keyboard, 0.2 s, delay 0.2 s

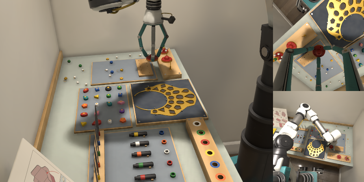R 46 555 1174, -3 100 -2, -88 -4 -48, 43, tips 0 -26 199, 24 14 199, -25 15 199. Base. Camera 658, -2 53 85, 100 4 0

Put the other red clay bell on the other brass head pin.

> d15 f9 w6 q1 x15
